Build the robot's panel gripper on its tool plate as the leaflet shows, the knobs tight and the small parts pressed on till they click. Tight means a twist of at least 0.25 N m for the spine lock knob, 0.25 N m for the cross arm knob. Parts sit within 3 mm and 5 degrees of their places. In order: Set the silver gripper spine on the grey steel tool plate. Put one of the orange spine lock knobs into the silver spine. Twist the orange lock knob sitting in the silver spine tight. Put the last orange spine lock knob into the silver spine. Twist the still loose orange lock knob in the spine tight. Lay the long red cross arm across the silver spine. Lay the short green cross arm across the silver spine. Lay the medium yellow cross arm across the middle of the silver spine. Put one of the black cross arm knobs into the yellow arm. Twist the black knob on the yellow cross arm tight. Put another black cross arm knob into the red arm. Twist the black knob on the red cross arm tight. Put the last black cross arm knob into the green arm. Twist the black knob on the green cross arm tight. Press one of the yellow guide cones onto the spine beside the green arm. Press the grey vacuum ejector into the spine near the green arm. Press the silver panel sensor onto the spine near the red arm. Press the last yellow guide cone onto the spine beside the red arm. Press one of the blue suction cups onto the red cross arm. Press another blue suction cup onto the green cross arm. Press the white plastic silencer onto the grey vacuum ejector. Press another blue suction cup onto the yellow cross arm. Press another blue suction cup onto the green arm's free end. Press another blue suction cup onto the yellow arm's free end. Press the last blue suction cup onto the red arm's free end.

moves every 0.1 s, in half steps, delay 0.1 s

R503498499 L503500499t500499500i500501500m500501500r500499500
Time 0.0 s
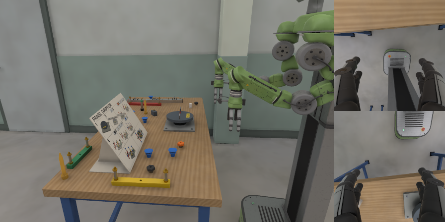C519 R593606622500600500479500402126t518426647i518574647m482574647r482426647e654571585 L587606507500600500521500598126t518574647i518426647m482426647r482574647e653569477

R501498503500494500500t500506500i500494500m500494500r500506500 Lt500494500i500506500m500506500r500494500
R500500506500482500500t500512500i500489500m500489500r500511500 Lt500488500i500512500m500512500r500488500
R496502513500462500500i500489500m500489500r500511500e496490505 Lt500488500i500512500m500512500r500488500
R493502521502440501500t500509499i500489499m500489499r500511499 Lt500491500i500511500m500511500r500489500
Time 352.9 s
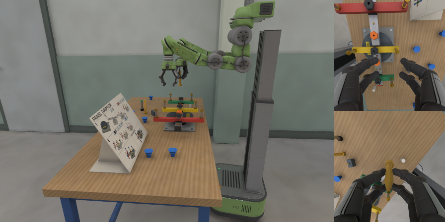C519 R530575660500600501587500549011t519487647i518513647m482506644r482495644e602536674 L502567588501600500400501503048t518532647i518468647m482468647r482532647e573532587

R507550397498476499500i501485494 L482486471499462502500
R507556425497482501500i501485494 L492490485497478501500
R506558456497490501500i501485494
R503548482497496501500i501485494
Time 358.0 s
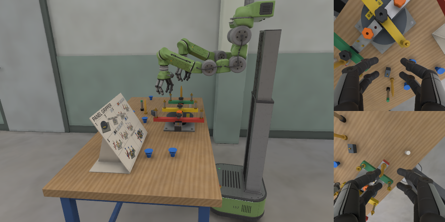C519 R532573659500600500586500551035t518474646i518526647m482525647r482474647e605535676 L496587607500600501423500436048t518532647i518468647m482468647r482532647e570544594

R514506636501532498500
R516508637501532498500
R518510636503532499500
R521508634503534499500
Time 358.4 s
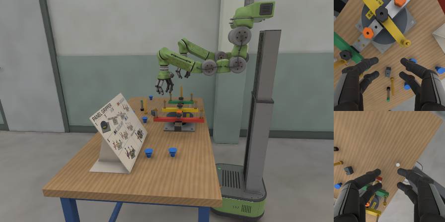C519 R535574683500600499594501534036t518474646i518526646m482526647r482474647e607537683 L496587607500600501423500436048t518532647i518468647m482468647r482532647e570544594

R525506634502534501500
R534502632502534501500
R543498631503532499500
R547494630503530499500
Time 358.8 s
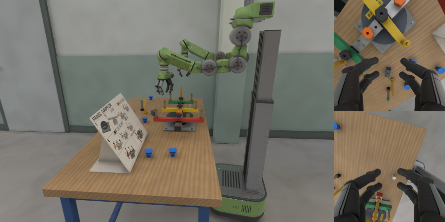C519 R539575710500600499599501510036t518474646i518526646m482526647r482474647e610538691 L496587607500600501423500436048t518532647i518468647m482468647r482532647e570544594

R550492629503528499500
R551488625502528501500
R552482623502526501500
R554478622503524499500
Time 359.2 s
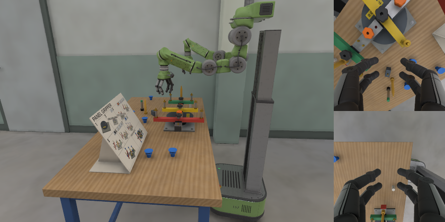C519 R549573736500600499599500490036t518474646i518526646m482526647r482474647e611536699 L496587607500600501423500436048t518532647i518468647m482468647r482532647e570544594

R555474618503522499500
R551474606503520499500
R543476589502518501500
R531482562502512501500
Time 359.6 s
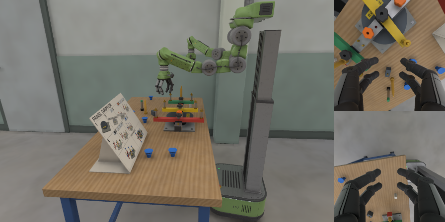C519 R559569760500600499597500474036t518474646i518526646m482526647r482474647e611531709 L496587607500600501423500436048t518532647i518468647m482468647r482532647e570544594

R520486538502508501500
R510494514
hold
hold
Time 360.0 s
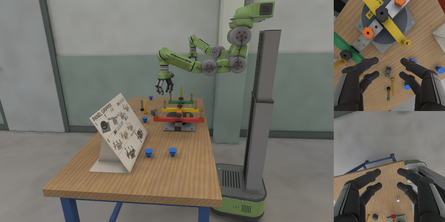C519 R564566770500600499595500467036t518474646i518526646m482526647r482474647e611529715 L496587607500600500423500436048t518532647i518468647m482468647r482532647e570544594

hold
hold
R503498499
R501498496 L501500496
L500500494
